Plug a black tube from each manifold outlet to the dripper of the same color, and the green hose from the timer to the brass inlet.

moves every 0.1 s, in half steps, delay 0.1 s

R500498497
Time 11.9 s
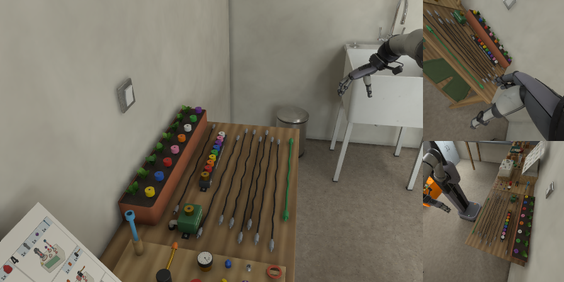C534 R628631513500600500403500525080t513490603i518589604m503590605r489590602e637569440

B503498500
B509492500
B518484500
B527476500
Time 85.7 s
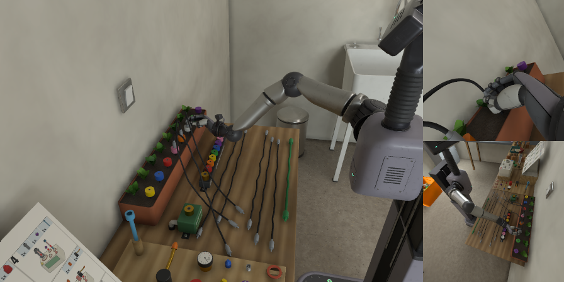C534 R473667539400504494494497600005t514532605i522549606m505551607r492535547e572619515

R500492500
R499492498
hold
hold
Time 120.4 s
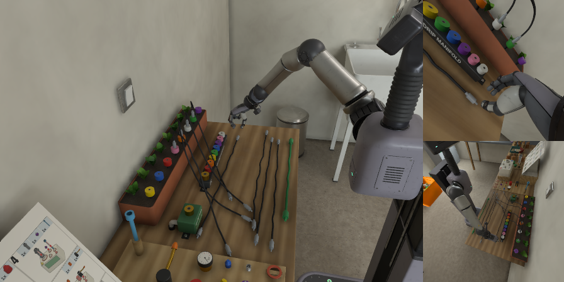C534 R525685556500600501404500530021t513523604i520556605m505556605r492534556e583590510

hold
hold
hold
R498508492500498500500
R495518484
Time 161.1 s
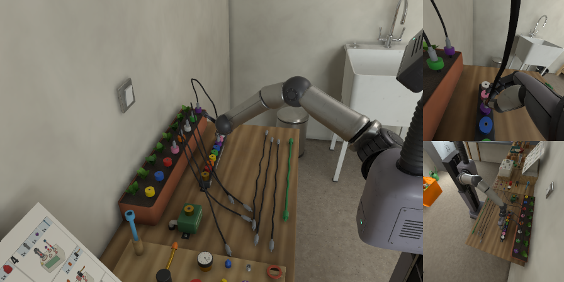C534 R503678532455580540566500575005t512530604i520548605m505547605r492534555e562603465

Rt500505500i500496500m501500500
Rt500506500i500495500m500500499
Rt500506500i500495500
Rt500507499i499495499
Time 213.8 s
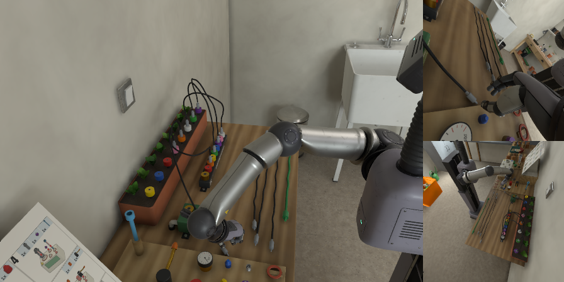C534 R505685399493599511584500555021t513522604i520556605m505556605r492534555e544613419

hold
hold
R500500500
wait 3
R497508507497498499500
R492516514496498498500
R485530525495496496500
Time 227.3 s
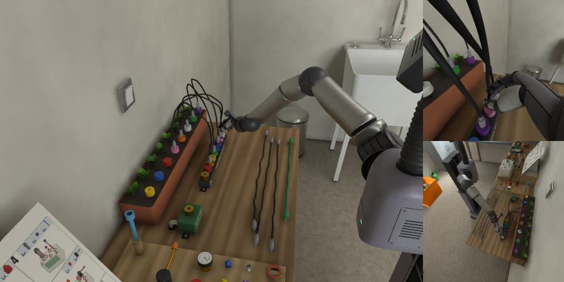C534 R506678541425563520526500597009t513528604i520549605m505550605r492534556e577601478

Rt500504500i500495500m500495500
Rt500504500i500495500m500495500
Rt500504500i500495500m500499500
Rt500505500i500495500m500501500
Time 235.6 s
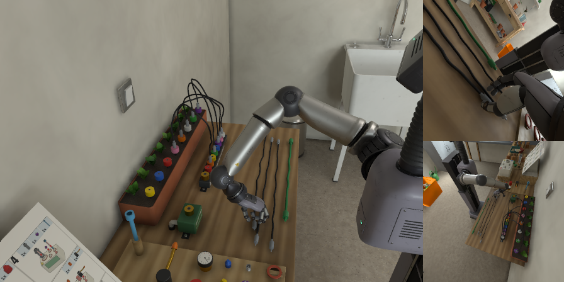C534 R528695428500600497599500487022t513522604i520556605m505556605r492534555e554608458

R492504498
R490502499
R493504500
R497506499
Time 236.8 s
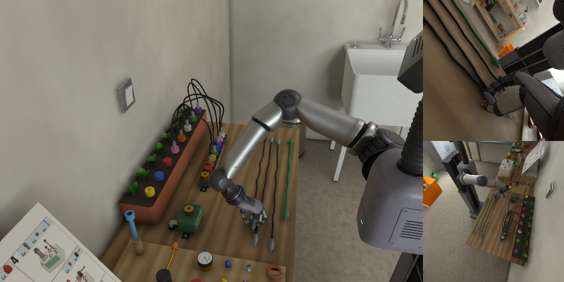C534 R527697428500600497599499487020t513522604i520554605m505554604r492534555e553609457

Rt500492501i500514501m500513502
Rt500488500i500520500m500520501
Rt500489500i500522499m500522500
Ri500521499m500520500
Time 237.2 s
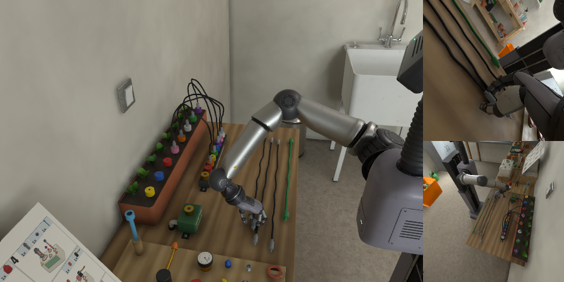C534 R526697428500600497599500487036t513514605i519562605m505563604r492534555e553609457

Ri500516499m500516500
Ri501511500
Ri501506500m500508501
Ri501502500m500505502
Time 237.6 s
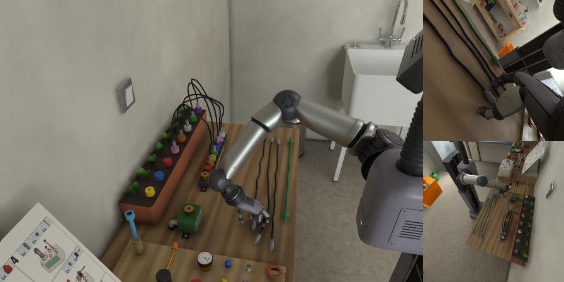C534 R526697428500600497599499487054t513509604i519577604m505576603r492534555e553609457

Ri502500500m500503502
Ri502498501m500502503
Ri501497501m500501503
R502508499i501496501m500500503
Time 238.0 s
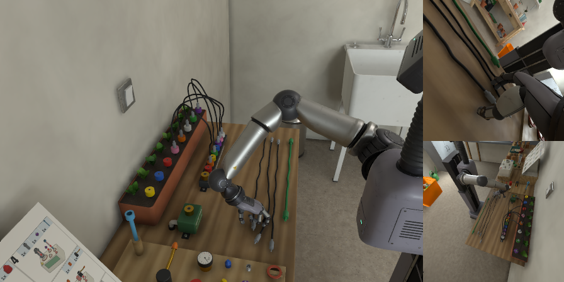C534 R526697428501600497599499487053t513509604i521576605m505574605r492534555e553609457

Ri500494500m501500502
Ri499495500m501500502
Rm501499502
Rm500498501
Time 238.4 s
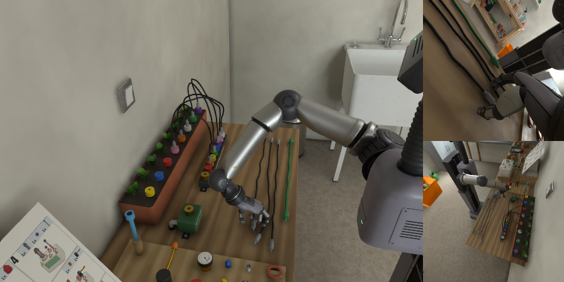C534 R527697428501600497599499487049t513509604i520569605m505573606r492534555e553609457

Ri500499500m500498501
Rm500497501
R501508497t500504500i500496500m500496500
R501496495t500512500i500488500m500488500
R502478487i500488500m500488500
R504458479t500501500i500499500m500498500
R506442475t501512498i499494499m500494498r500500499
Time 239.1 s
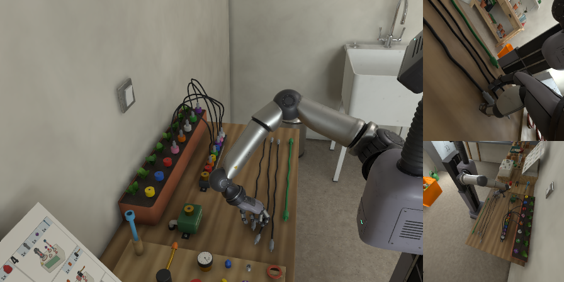C534 R527695427500600497599499487029t513519604i520558605m505563606r492534555e554607457

R509442476t500501500i500497500m500495500r499500500
R507452481t500503500m500495500
R504470488m500496500r500500501
R503484493t501512497i499493498m500494498r500500499
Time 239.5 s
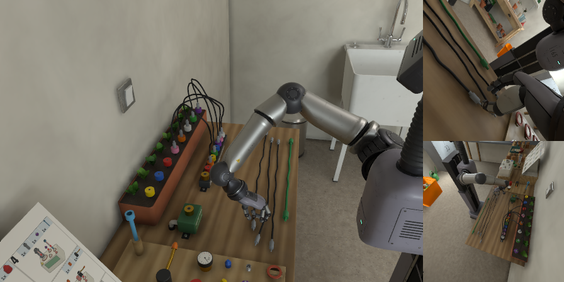C534 R528687423500600497599500487023t513522604i520556605m505559605r491534555e556602457

Rt503527490i498486496m499487495r500500497
Rt500498501i500502501m500499501r501500500
Ri501507502r500500501
Rr500500502
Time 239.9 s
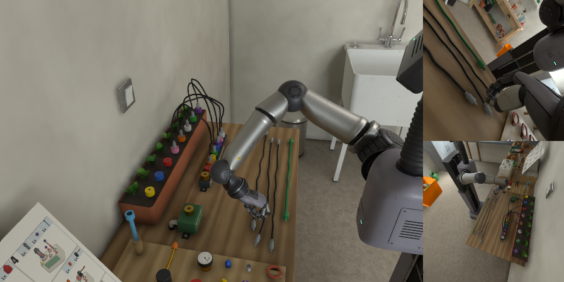C534 R528685423500600497599500487006t514533602i519551605m505552604r492534554e556602457

R501506502t499493501m500502500
R501514509
R500528516501502502500
R500540523501504502500
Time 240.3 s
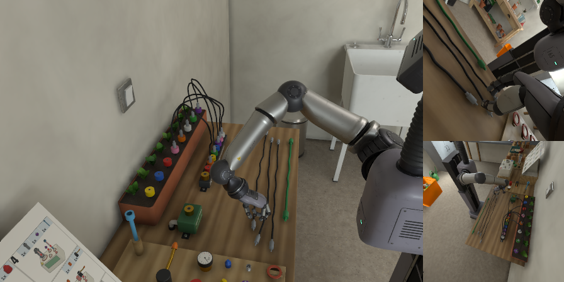C534 R528687424500600497599500487020t513523604i520556606m505556605r492534556e556603457

R500546523
R500548516
R500542507502502499500
R501534502
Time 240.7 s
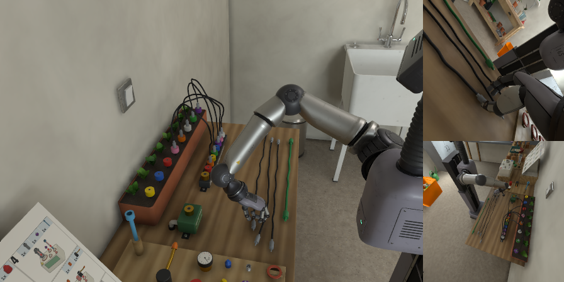C534 R528694427499600498599500485021t512523604i520556606m505556605r492534556e555607458

R500520500
R502510499
hold
hold
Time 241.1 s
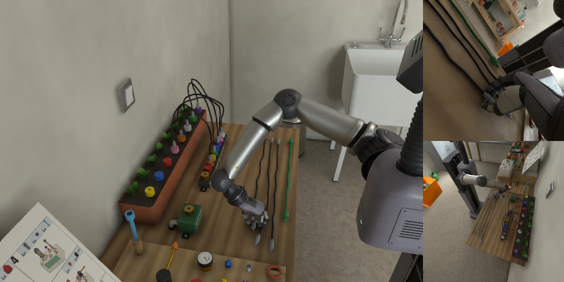C534 R528698428500600498599500485021t512523604i520556605m505556605r492534556e554609458

hold
hold
hold
Ri500501500
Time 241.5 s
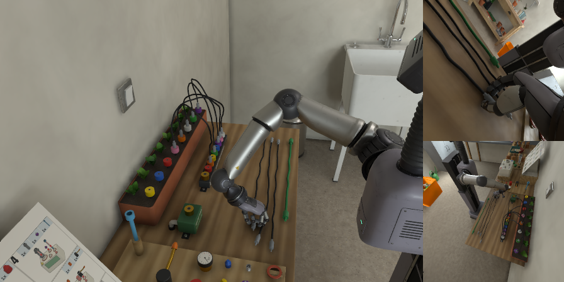C534 R528698428500600498599500485021t512522604i520556605m505556605r492534556e554609458

Rt500501500i500499500
Rt500505500i500495500m500496500
hold
Rt500505500i500494500m500496500
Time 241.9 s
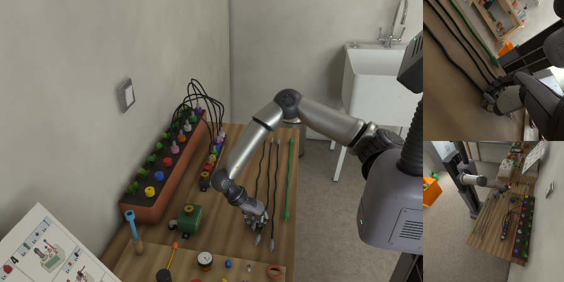C534 R528697428500600498599500485017t512525604i520555606m505554605r492534556e554609458

Rt500504500i500493499m500496500
Rt500504500i500493499m500496500
Rt500499500i500493500m500501500
Rt501504499i499498499m500498499
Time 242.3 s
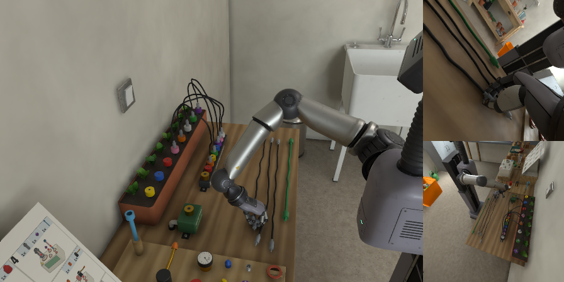C534 R528697428500600498599500485009t512528605i521549606m505551606r492534556e554609458

Rt501513495i498495497m500494497r500500498
Rt502521492i498492496m499491496
Rt502521492i498490496m499491496r500500497
hold
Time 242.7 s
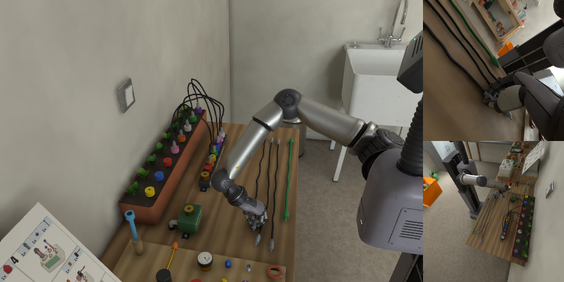C534 R528698428500600498599500485006t513530604i520549605m505550605r492534554e554609458

Rr500500498
Rm500490496r500500498
hold
R499488498r500500498
R497466499
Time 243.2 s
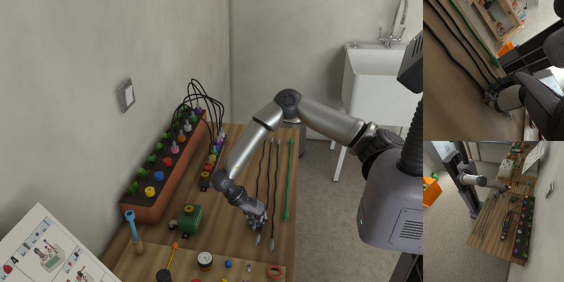C534 R528697428500600498599500485006t512530604i520549605m505550605r492534551e554609458

R493430500505500501500i498489496r500501498
R488394503513500502500
R480382503528502504500
R474388504546506507500r500501498
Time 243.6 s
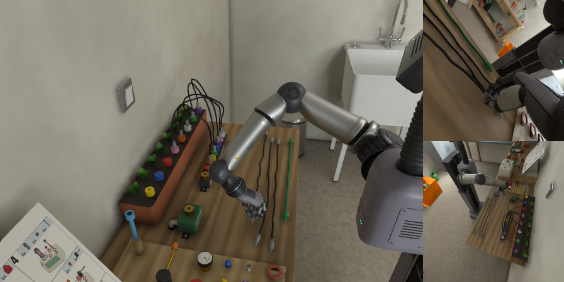C534 R526683429499600504599502485006t512530604i520548605m505550605r492535549e557601457

R466408506560506510500
R459426509568506515500
R450442514568500519500
R441450522567496522500
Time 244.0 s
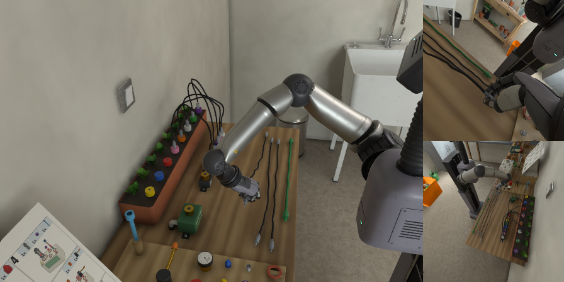C534 R519670432492592539598515485006t512530604i520548605m505550605r491535547e556592444

R432458530564488524500
R425462534563482527500
R418466538559474527500
R415468540556468527500
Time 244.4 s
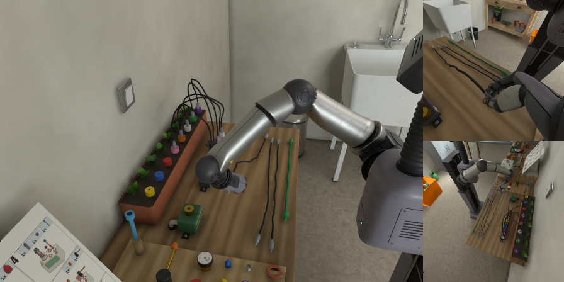C534 R506662438476570568595531501006t512530604i520548605m505550605r491535547e553592431

R412472544555464525500
R411476547554460523500
R414478550552456520500
R416480554549452519500e487522487
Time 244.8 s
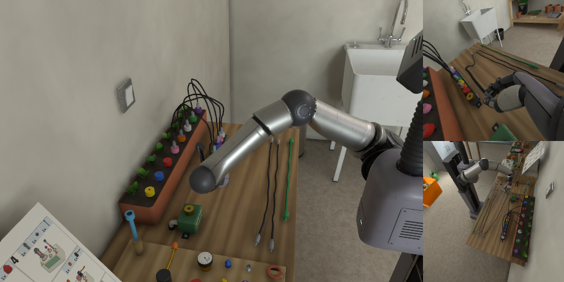C534 R491657447453542577587539532006t512530604i520548605m505550605r491535547e551595423

R419482559547448516500
R424486563544446515500
R428492567541442513500
R434496568538440509500
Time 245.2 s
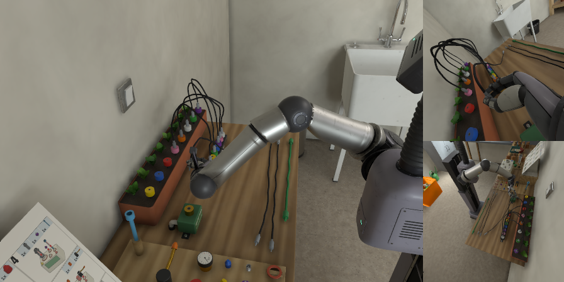C534 R477654457428517567569533565006t513530604i520548605m505550605r491535547e549598423

R440498571535438507500
R447502574531436505500
R451508577529434501500
R453514580529436498500
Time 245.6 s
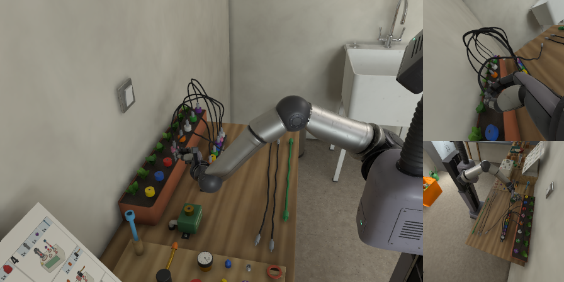C534 R466653468408503539539520590006t513530604i520548605m505550605r491535547e549598426

R457528575529444494500
R463540567531456493500
R473546552531472493500
R482542536526486496500
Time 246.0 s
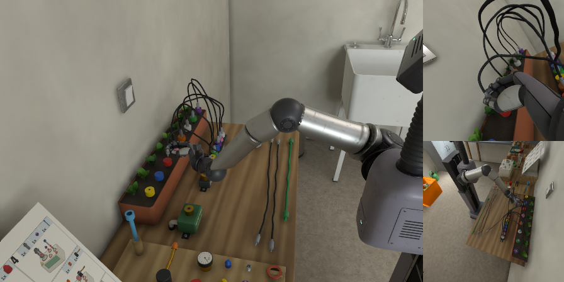C534 R458658478401501513513502599006t513530604i520548605m505550605r491535547e546606433

R492530521520496497500
R497516511
hold
R502500499500500500500
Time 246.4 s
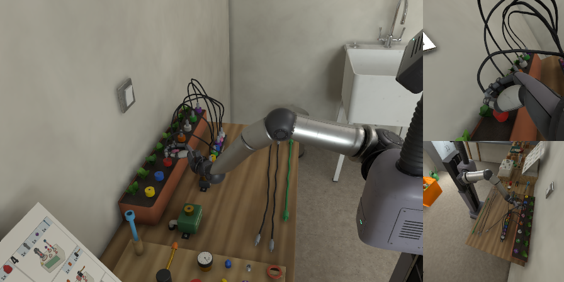C534 R457662481401501511511494599006t513530604i520548605m505550605r491535547e545612435

hold
hold
hold
hold
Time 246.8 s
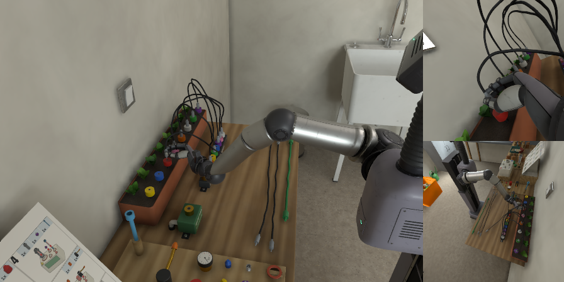C534 R457662481401501511511494599006t513530604i520548605m505550605r491535547e545612435

R502496499
R503496498
hold
hold
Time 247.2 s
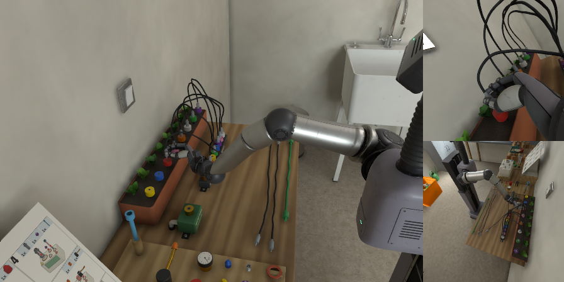C534 R457662481401502511511494599006t513530604i520548605m505550605r491535547e545612435

hold
hold
R498498497501500495500
R498500497501500490500
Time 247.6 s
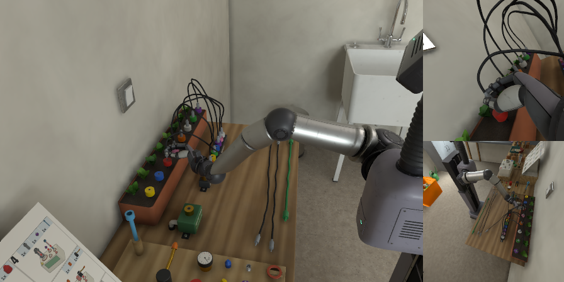C534 R457662481401502511511494599006t513530604i520548605m505550605r491535547e545611435

R498502497501500490500
R501506497
R501508497
R501510497
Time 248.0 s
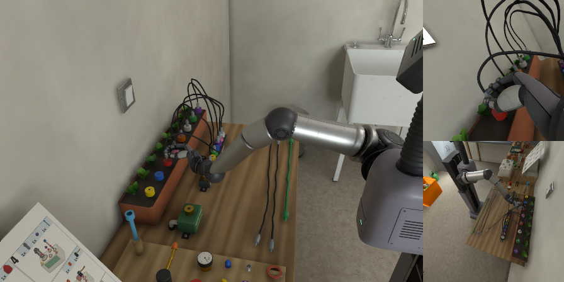C534 R457663481401506511511493599006t513530604i520548605m505550605r491535547e545611434

R501510497
R501510497
R500514496
R500516496
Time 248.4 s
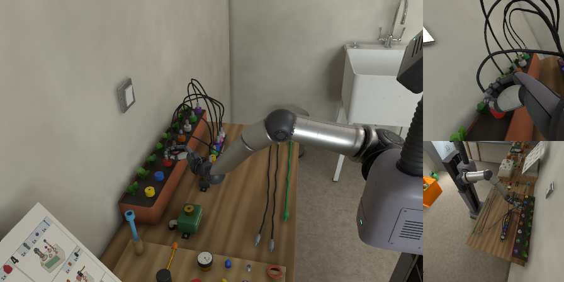C534 R457664481401506511511493599006t513530604i520548605m505550605r491535547e544613435

hold
hold
R500512496
hold
hold
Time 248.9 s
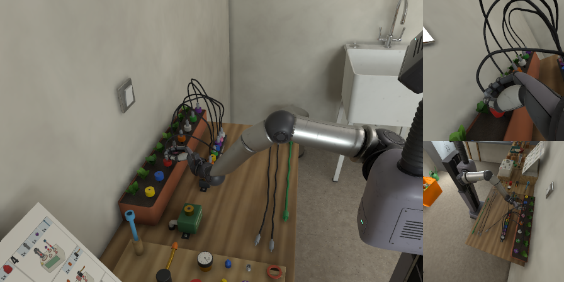C534 R457665481401505512511493599006t513531604i521548605m505550605r491535547e544614435

R500516496
R499522494
R498526492
R498528492
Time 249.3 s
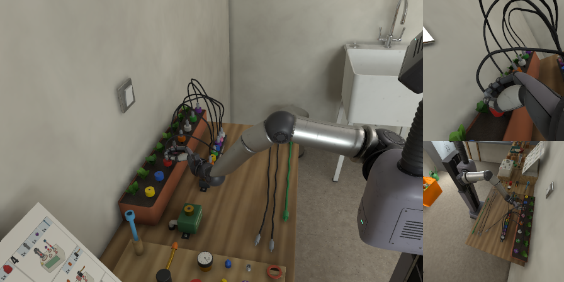C534 R457666481401505512511493599006t513531604i521549605m505550605r491535547e544614435

R498532492
R498534492
R498534492
R496530493
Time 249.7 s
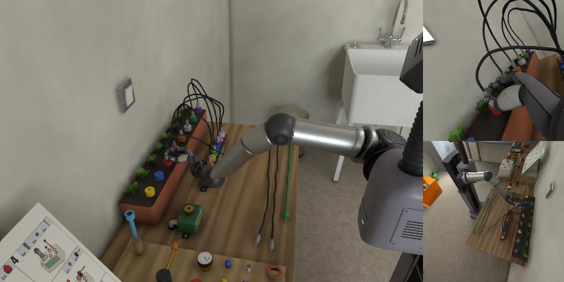C534 R457666480401504512512492599006t515532604i522551606m505552606r491535547e544616435

R497522495
R498514497
R499508498
R498502501497500495500
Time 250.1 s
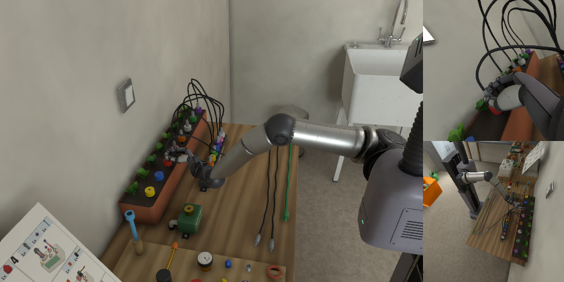C534 R457666480401504512512492599006t515533604i522551606m505552606r491535547e544615435

R500500500
R500500500
hold
hold
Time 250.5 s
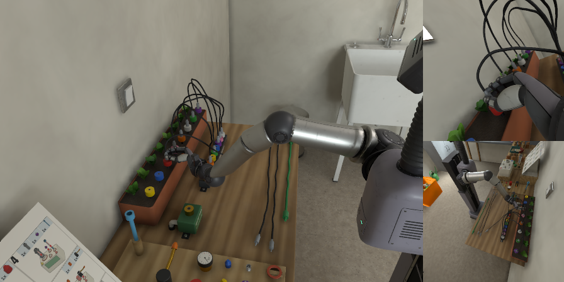C534 R457666480401506512512493599006t514532604i521550606m505552606r491535547e544614435

R502498499t501518492m499488494r500501500
R503494501499502494500t500512495i498492497m500492496r500500502
R501486502492508467500t499500499i499500499m500499498r500499504
R499476503485514441500t499492501i500505500m501504500r500498508
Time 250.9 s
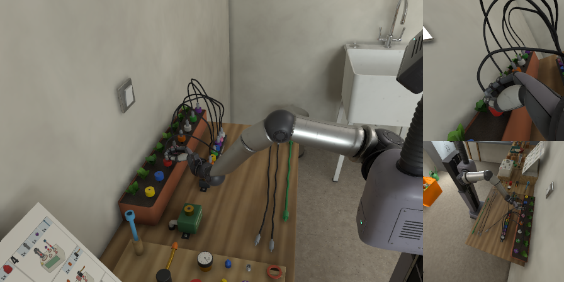C534 R457666481402511513513494599007t514531604i521550605m505551605r492535549e545611434

R497470499480516428500t499491501i500506500m500506500r500498506
R495470496480516428500t499492501i500506500r500499504
R493474492479514431500t500496500i499503500m500502500
R491476494481514430500t500499500
